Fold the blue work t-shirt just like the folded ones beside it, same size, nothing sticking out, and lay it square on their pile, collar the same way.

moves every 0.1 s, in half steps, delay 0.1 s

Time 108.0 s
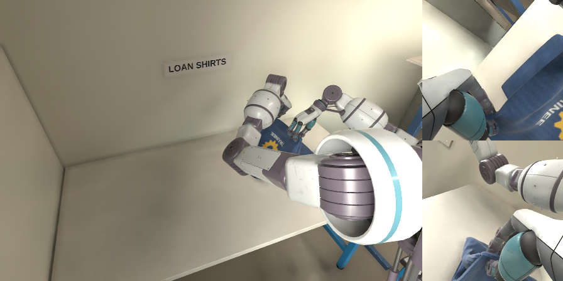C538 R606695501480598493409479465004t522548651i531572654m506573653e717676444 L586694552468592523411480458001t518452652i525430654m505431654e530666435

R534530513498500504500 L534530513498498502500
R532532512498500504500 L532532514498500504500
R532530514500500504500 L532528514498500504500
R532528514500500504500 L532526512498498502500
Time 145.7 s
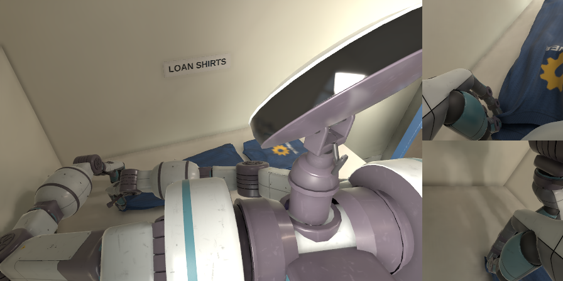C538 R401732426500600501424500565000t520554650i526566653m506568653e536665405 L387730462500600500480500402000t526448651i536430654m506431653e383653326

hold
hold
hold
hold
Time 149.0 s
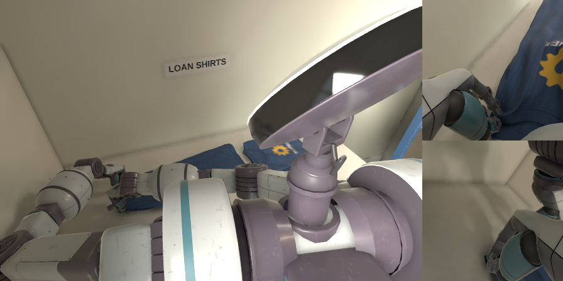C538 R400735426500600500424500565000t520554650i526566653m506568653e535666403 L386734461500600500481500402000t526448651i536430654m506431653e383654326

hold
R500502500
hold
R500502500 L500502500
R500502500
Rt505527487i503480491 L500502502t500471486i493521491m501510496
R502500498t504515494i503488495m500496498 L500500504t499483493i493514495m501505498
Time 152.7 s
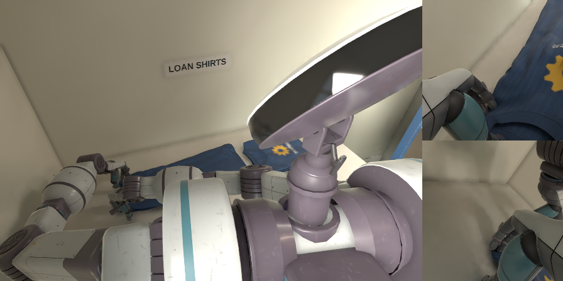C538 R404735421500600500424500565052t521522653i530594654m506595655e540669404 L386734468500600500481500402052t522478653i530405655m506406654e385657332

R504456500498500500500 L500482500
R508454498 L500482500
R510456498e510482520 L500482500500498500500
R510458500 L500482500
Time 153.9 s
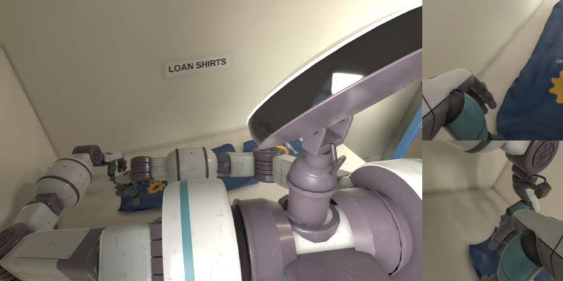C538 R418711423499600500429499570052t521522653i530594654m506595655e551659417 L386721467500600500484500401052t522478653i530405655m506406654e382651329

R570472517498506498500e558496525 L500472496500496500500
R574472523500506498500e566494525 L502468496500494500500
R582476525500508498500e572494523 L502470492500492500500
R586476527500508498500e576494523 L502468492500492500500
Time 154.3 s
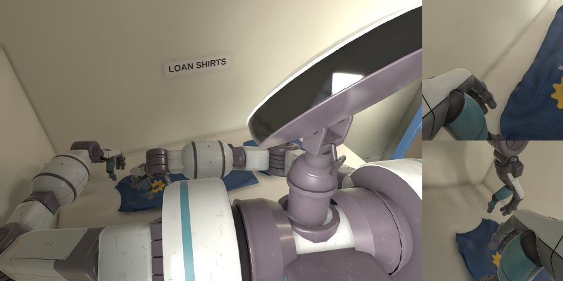C538 R433705427499600500433500574052t521522653i530594654m506595655e564658423 L386715466500600500488500401052t522478653i530405655m506406654e381648328

R590476529498508498500e580492521 L502468490500492500500
R592480531498510498500e584492517 L504468486500494500500
R592478531500510498500e586490513 L498464484500492500500
R588482527500508498500e586492509 L494466478500492498500
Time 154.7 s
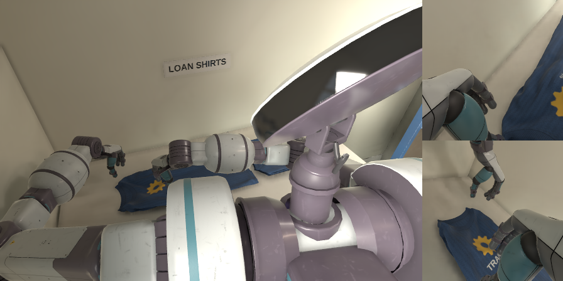C538 R454700434499600500438499579052t521522653i530594654m506595655e582656427 L389707465499600501492501400052t522478653i530405655m506406654e379645325

R468506486500498500500e476504498 L496506494500500498500 B500500500
hold
hold
hold
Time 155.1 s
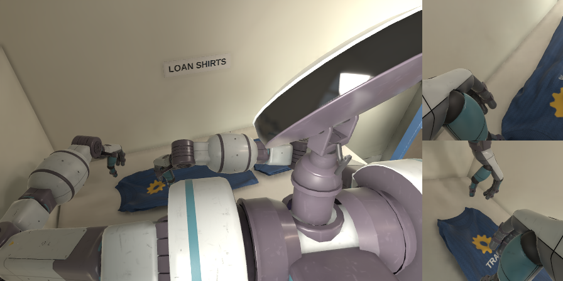C538 R454699434499600500438499579052t521522653i530594654m506595655e584656427 L389707464500600501493501400052t522478653i530405655m506406654e379644325

hold
R490504498 L496506500
L502504504
R490504498500500498500 L506506506
L508506506
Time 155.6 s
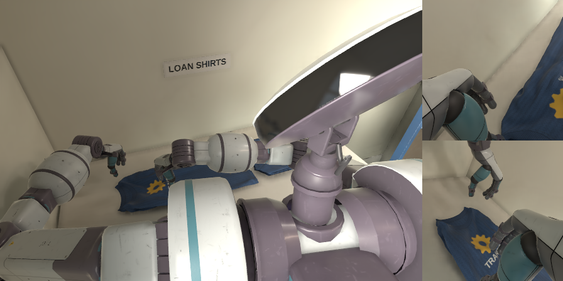C538 R453699433498600500438499578052t521522653i530594654m506595655e584656427 L390707465500600501493501400052t522478653i530405655m506406654e379645325

hold
R480506498500498500500 L488510500
R480504496 L486508500
L492506500
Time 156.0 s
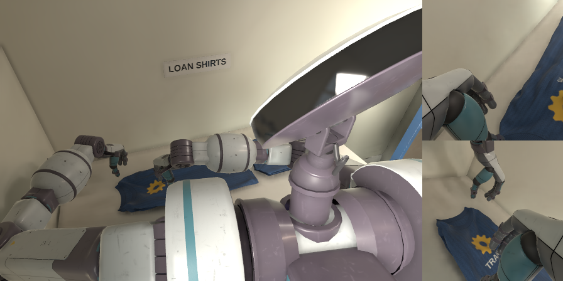C538 R452700433499600500438499578052t521522653i530594654m506595655e583656427 L391708465500600501492501400052t522478653i530405655m506406654e379645326

hold
R496502500 Le506516500
R496502500 Le516540498
L498500500e522552500
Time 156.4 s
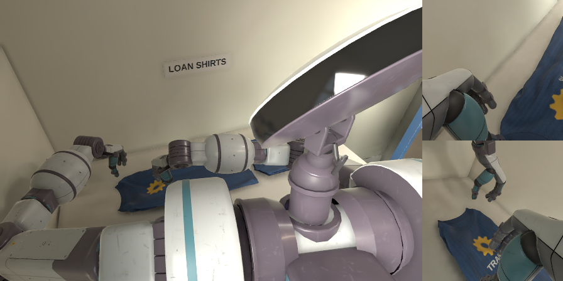C538 R451700433499600500437499578052t521522653i530594654m506595655e583656427 L390708466500600501492501400052t522478653i530405655m506406654e380647326

Le526556502
Le528558504
Le532560506
Le536560507
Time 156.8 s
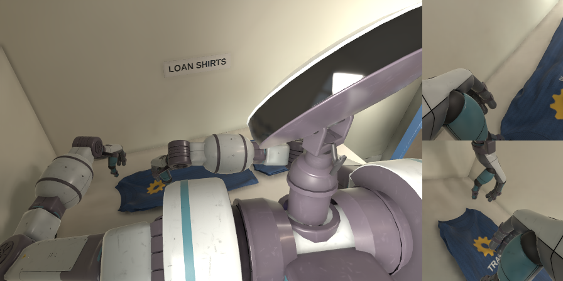C538 R450700433499600500437499578052t521522653i530594654m506595655e582656427 L390708465501600501492501400052t522478653i530405655m506406654e385659326

L498498502500500502500e538560511
Le542560515
Le546562517
Le550558521
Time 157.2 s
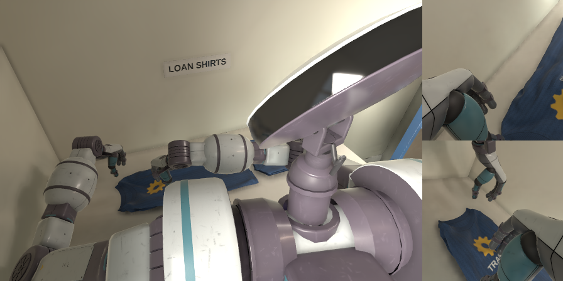C538 R450700433499600500437500578052t521522653i530594654m506595655e583657427 L390709465500600501492501400052t522478653i530405655m506406654e393672327

Le552558523
L500500502e554554527
L498500502e556552531
Le561546533
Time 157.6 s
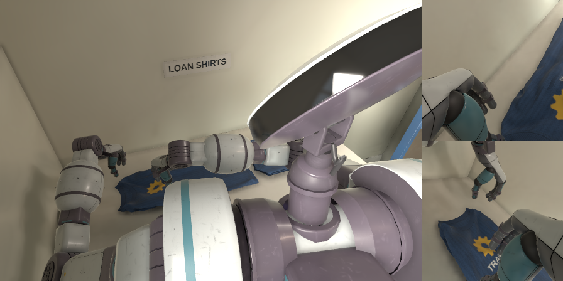C538 R450700433499600500437499578052t521522653i530594654m506595655e583657427 L390709465501600501492501400052t522478653i530405655m506406654e404684332

Le563544535
Le563540539
L502500502e555532535
Le532516524
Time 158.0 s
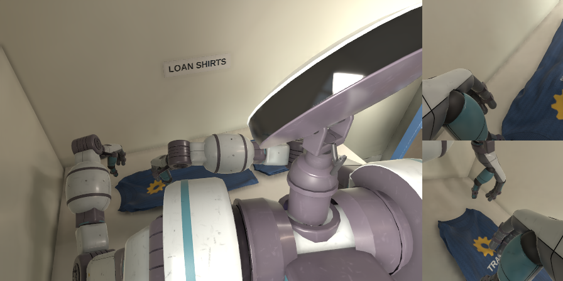C538 R450700433499600500437499578052t521522653i530594654m506595655e582656427 L390709465501600501492501400052t522478653i530405655m506406654e418694339

hold
hold
hold
hold
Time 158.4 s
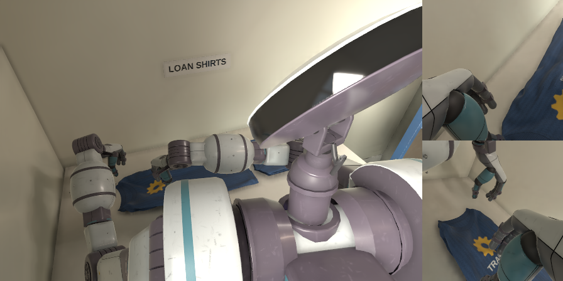C538 R450700433499600500437499578052t521522653i530594654m506595655e583656427 L390709465500600501492501400052t522478653i530405655m506406654e422696342

R516496506500502500500 L500500500
R532492510
R542490513500504500500
R546488515500506498500
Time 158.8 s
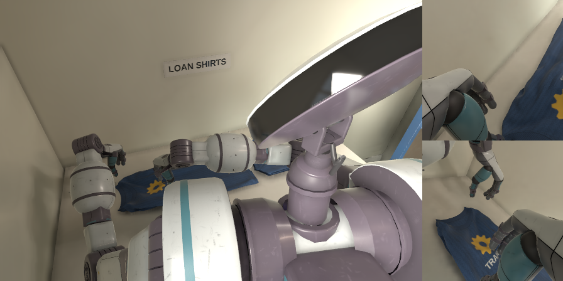C538 R453699434499600500438499579052t521522653i530594654m506595655e586656427 L390709465500600501492501400052t522478653i530405655m506406654e422696342

R550488515500506498500e544488507
R554488517500506498500e550486507
R560488519500506500500e554490505
R564488521498506500500
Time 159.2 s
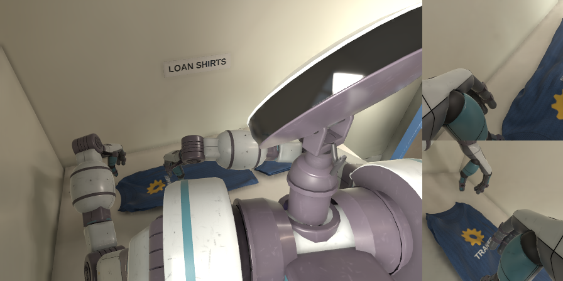C538 R464697437500600501442499581052t521522653i530594654m506595655e595655429 L390708465500600501492501400052t522478653i530405655m506406654e422696342

R568486525498508498500
R570486527500508498500
R572492527500508498500e568488495
R576494525500508498500e570486495
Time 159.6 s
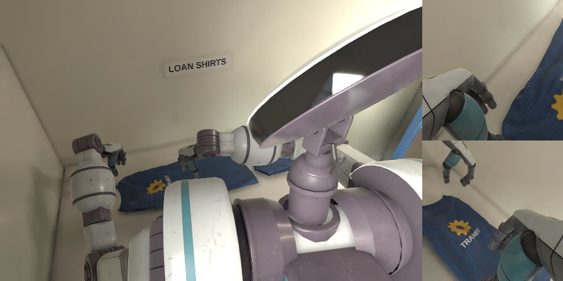C538 R479694442500600500446500584052t521522653i530594654m506595655e609654428 L390708466500600501492501400052t522478653i530405655m506406654e422696342

R578492529500508500500e572486491
R578496529500506500500e574490487
R580494531500506500500e574488485
R580496531498508498500e574486483
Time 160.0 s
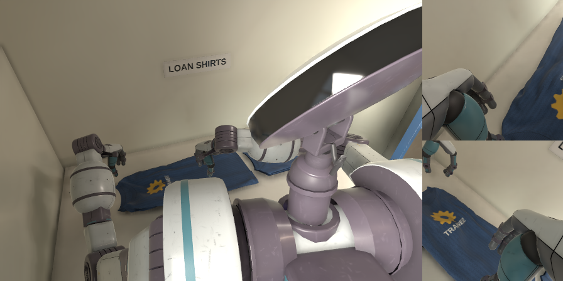C538 R496692448500600501451499587052t521522653i530594654m506595655e625651426 L390709465500600501492501400052t522478653i530405655m506406654e422696342

R580498531498508498500e572486479
R578496531500508500500e570484477
R578498529500506500500
R576498529500506500500
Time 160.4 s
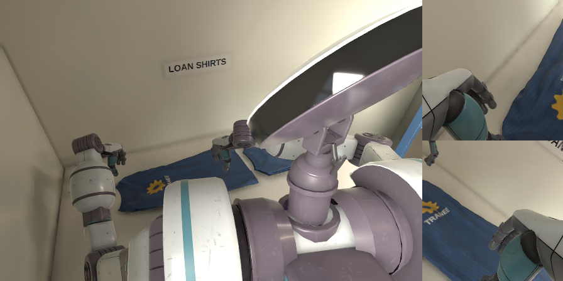C538 R513691455500600500456500590052t521522653i530594654m506595655e641648422 L390708466500600501492501400052t522478653i530405655m506406654e422696342

R574496531500506500500
R572498529500508498500
R568500527500508498500e554480475
R564498527500506500500e550478475
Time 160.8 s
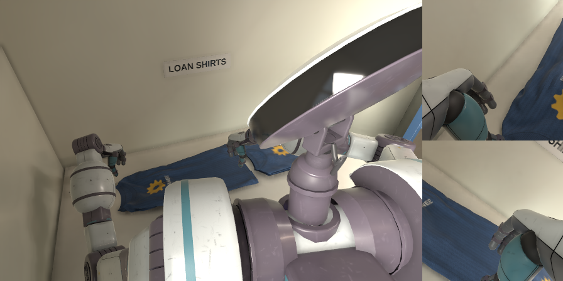C538 R530691461500600500460500592052t521522653i530594654m506595655e654646415 L390708465500600501492501400052t522478653i530405655m506406654e422696342

R560496527500504500500e546482475
R558500523498504500500e542488477
R552500521500506500500e536488479
R548500521
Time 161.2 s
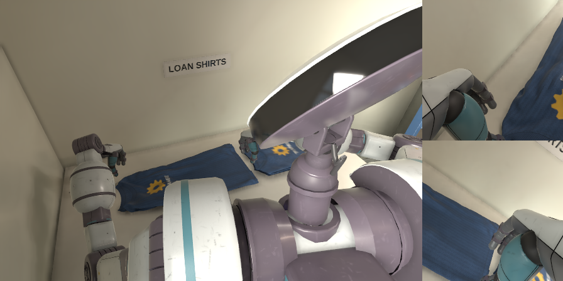C538 R543691466500600500464500593052t521522653i530594654m506595655e664642410 L390709465500600501492501400052t522478653i530405655m506406654e422696342

R542498519500504500500
R536502515
R520500510500502500500
R506500504
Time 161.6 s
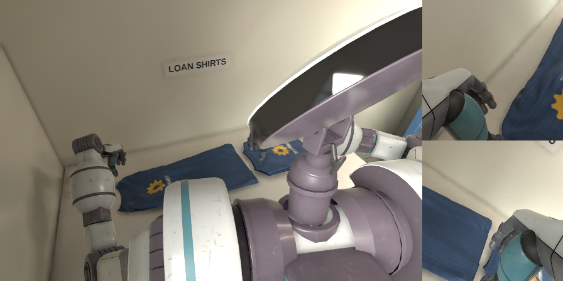C538 R552691470500600500467500594052t521522653i530594654m506595655e671640406 L390709465500600501492501400052t522478653i530405655m506406654e422696342

R500500500
hold
hold
hold
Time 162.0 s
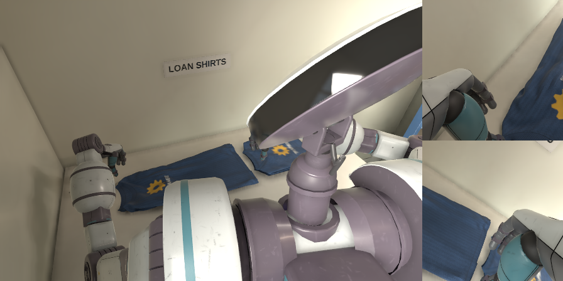C538 R553691471500600500467500594052t521522653i530594654m506595655e671640405 L390709465500600501492501400052t522478653i530405655m506406654e422696342

B495499500
B484496500
R500498496 B470493501
B461491501
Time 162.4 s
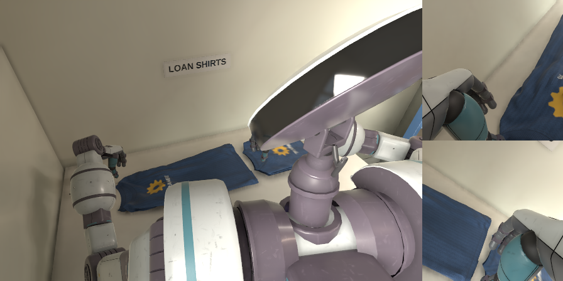C538 R554692468500600499467501594052t521522653i530594654m506595655e672640403 L391710463500600500492500400052t522478653i530405655m506406654e423696339

B463491500
B476494500
hold
hold
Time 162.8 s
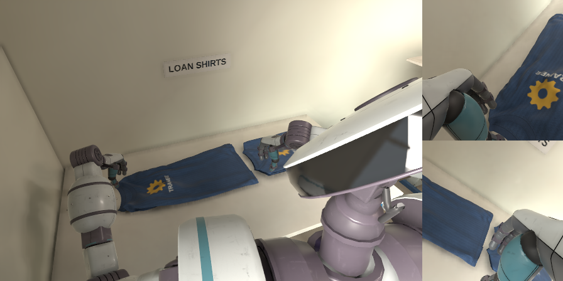C538 R560689452500600501467499594052t521522653i530594654m506595655e677640389 L397706446500600502492502400052t522478653i530405655m506406654e428696325

hold
hold
hold
hold
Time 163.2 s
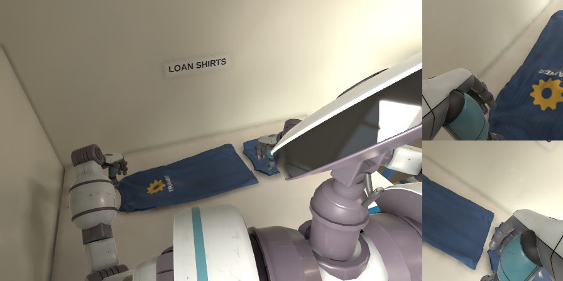C538 R559691456500600500467500594052t521522653i530594654m506595655e677640390 L395709450500600500492500400052t522478653i530405655m506406654e428696326

hold
hold
hold
hold
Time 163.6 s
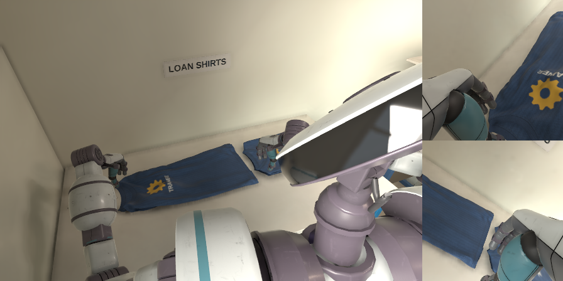C538 R559691455500600500467500594052t521522653i530594654m506595655e677640390 L396709449500600500492500400052t522478653i530405655m506406654e428696325

R496506506 L506498492500496500500
R490516516 L512500486500490500500
R486528524 L516504484500488500500
R484532528 L518504486500486500500
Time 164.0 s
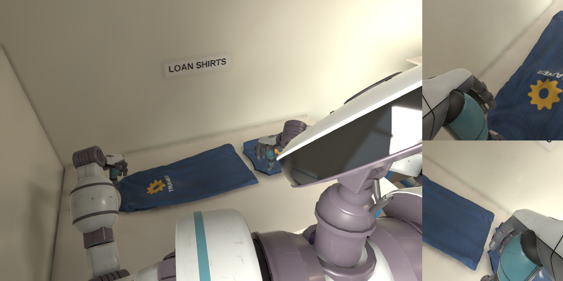C538 R558693457500600500467500594052t521522653i530594654m506595655e676641391 L397709447500600500497501400052t522478653i530405655m506406654e429697324

R482536528 L520506484500484500500
R482538528 L520510480500484500500
R484540530 L520512480500482500500
R482544528 L520516480500480500500
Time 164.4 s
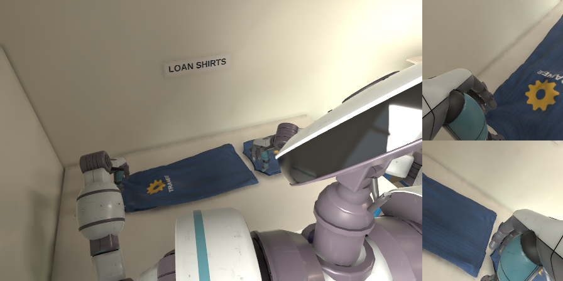C538 R554701464500600500467500594052t521522653i530594654m506595655e670645393 L401711443500600501509501400052t522478653i530405655m506406654e433702319

R482548528e476518510 L520520482498480500500
R482550526e476518508 L520522484498480500500
R486550524e478520504 L518522484500480500500
R486550518e478522502 L516524484500482502500
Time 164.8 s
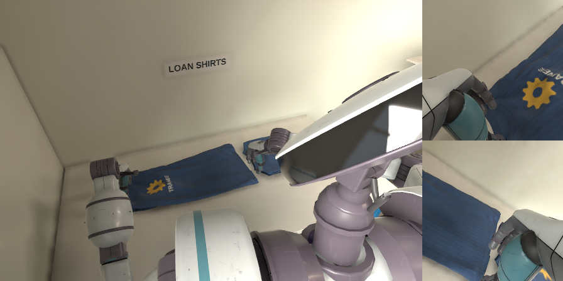C538 R550711470500600500467500594052t521522653i530594654m506595655e665649395 L405715439500600500524500403052t522478653i530405655m506406654e439707315

R488550514e480524502 L514530486498486502500
R490546514e482522500 L512530488500492500500
R490544510e484520498 L510534490
R494542508e486518498 L508536492
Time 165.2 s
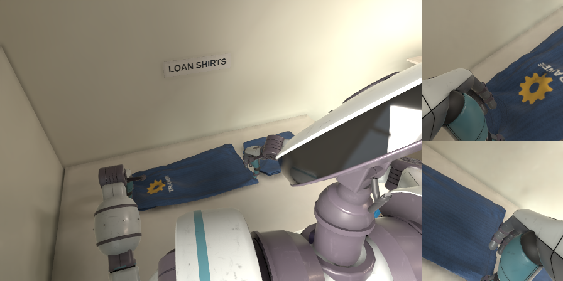C538 R548722473500600500467500594052t521522653i530594654m506595655e660654396 L408721436500600500533500406052t522478653i530405655m506406654e445711311

R494538506 L506536494
R496530504 L506530496
R498516504 L504516498
hold
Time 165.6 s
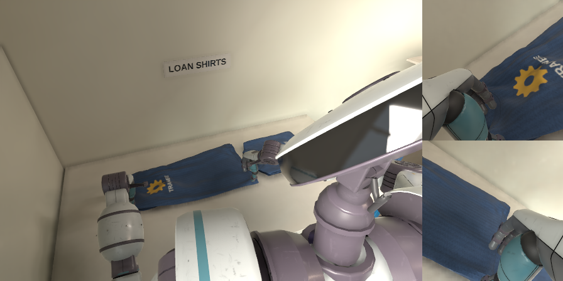C538 R547729474500600500467500594052t521522653i530594654m506595655e657657396 L409728435500600500533500405052t522478653i530405655m506406654e447712308

L500502498
hold
hold
hold
R500506500 L500504500
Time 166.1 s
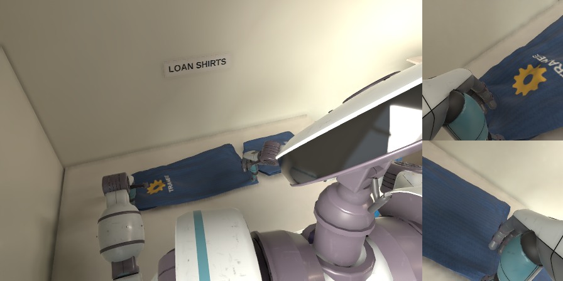C538 R547729474500600500467500594052t521522653i530594654m506595655e657658395 L409728435500600500533500405052t522478653i530405655m506406654e448713307

R500510500 L502508498
R500516498500502500500 L502514494498498500500
R500516500 L502514494
R500516500 L502514494
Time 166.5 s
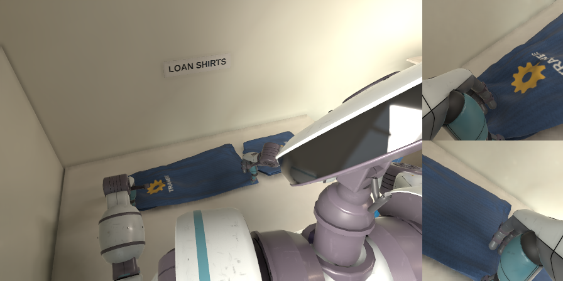C538 R547732474500600500467500595052t521522653i530594654m506595655e657659395 L410730434500600500533500406052t522478653i530405655m506406654e448713306

R500512500 L502512496
R500508498
hold
hold
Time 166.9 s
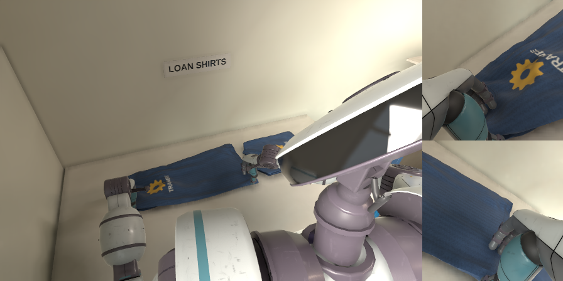C538 R547734474500600500467500595052t521522653i530594654m506595655e656660395 L410732434500600500533500406052t522478653i530405655m506406654e449713305

hold
R500502500 L500502498
R500504500 L500504500
R500506500 L500506500
R498508500 L500508500
R498508500 L500508500
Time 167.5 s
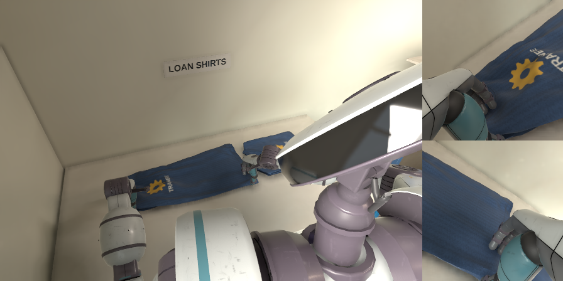C538 R547735474500600500467500595052t521522653i530594654m506595655e656660394 L410733434500600500533500406052t522478653i530405655m506406654e449714305

R500506500 L500506500
R500506500 L500506500
R500508500 L500508500
R500508500 L500508500
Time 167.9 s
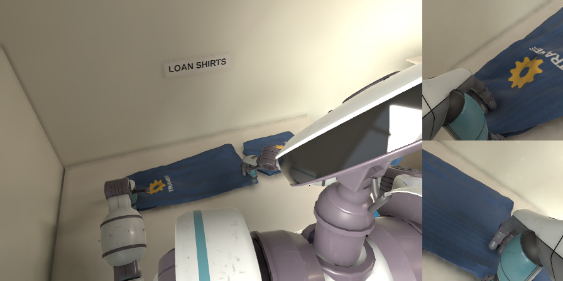C538 R547736474500600500467500595052t521522653i530594654m506594655e656661394 L410734433500600500533500406052t522478653i530405655m506406654e449714304

R500508500 L500506500
L500506500
L500506502
L500508502
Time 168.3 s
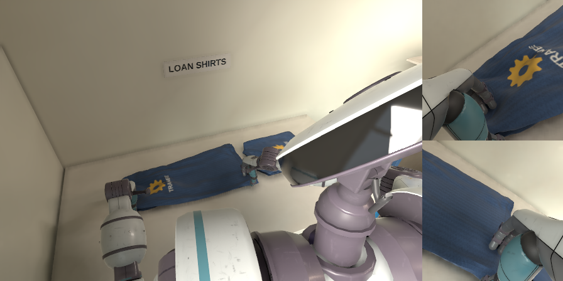C538 R547737474500600501467499595052t521522653i530594654m506594654e656662394 L410736433500600500533500406052t522478653i530405655m506406654e450714304

Li499500499
Ri500501501
Lm500499501
hold
